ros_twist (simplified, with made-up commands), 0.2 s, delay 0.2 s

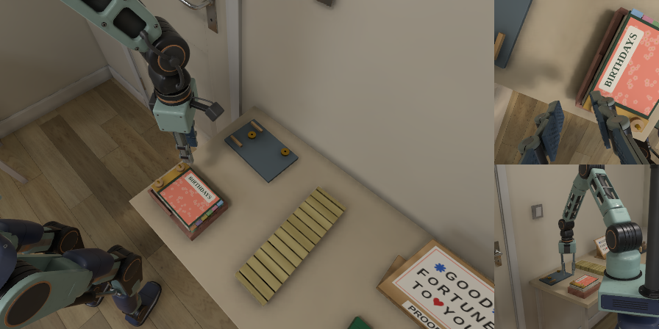R 365 -325 123, 0 1 -100, -97 -25 -1, 37. Base. Camera 56 -579 676, 49 17 -86, 35 -94 2

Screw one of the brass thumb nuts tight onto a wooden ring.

twist: {linear: {x: 0.076, y: -0.046, z: -0.013}, angular: {x: -0.03, y: 0.01, z: -0.75}}
gripper: {position: 0.037}
cmd_vel: {linear: {x: 0.000, y: 0.000}, angular: {z: 0.00}}
